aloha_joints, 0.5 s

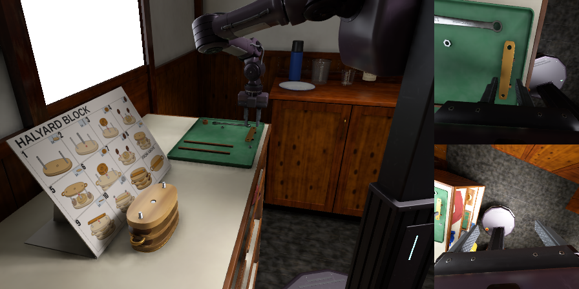R joints 137 35 -123 108 -76 34 157, 458 -166 1242, 0 0 -100, 0 -100 0, 110. L joints 55 57 -78 99 -75 -21 103, 425 270 923, 0 0 -100, -41 -91 0, 34. Torso joints 881. Base. Camera -689 613 1371, 89 -16 -42, -18 -98 0
[0.964, 0.987, -1.362, 1.723, -1.302, -0.368, 1.800, 0.31, 2.393, 0.603, -2.140, 1.890, -1.318, 0.601, 2.742, 1.00, 0.881, 0.000, 0.000, 0.000]

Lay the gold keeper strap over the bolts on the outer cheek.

[0.962, 0.982, -1.372, 1.712, -1.284, -0.370, 1.793, 0.31, 2.392, 0.603, -2.141, 1.888, -1.319, 0.602, 2.740, 1.00, 0.880, 0.000, 0.000, 0.000]
